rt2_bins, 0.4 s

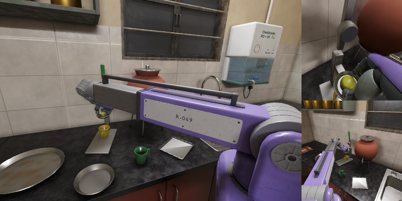R 764 -210 1000, 35 -14 -92, -40 -92 -1, 13, tips 15 24 122, 15 71 123, 7 33 74, -8 29 67, -17 31 60. Camera 193 375 1326, 40 -87 -29, -90 -43 3

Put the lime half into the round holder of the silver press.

0 128 128 128 128 128 128 213 128 122 129 127 133 128 128 128 128 128 128 129 128 128 127
